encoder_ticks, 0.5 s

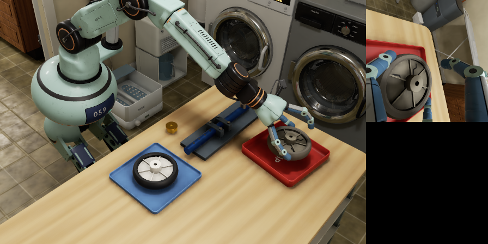R joints -3 38 71 71 20 -23, 775 118 99, 74 36 -56, 63 -66 41, 112, tips 0 -71 146, 33 19 146, -71 43 145. Torso joints 158. Camera 1061 -766 861, -48 59 -65, 77 64 3
2018,2479,2855,2856,2273,1782,112,0,-71,146,33,19,146,-71,43,145,158

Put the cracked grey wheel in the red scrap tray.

2017,2490,2855,2887,2266,1749,98,1,-57,148,36,21,147,-58,26,150,158
